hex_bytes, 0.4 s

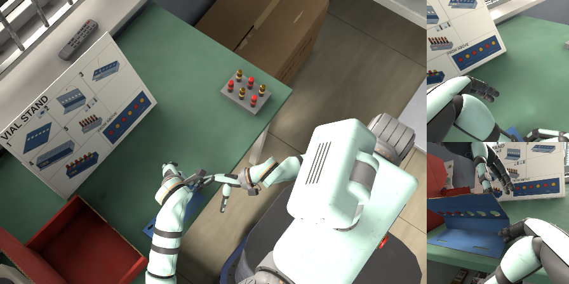R 1 1348 360, -53 56 -63, -78 -4 62, 81, tips 13 -11 103, 18 89 104, 1 89 105. L -70 1266 410, 43 88 19, 70 -20 -68, 77, tips 13 6 105, 18 -84 105, 4 -84 105. Base. Camera 1367, 1 93 37, 100 -1 0

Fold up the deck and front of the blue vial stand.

8638047E27A97C985D00080080080080080080081B80D8048127CF7D47E67F8832095800800800800800800800800800800800800
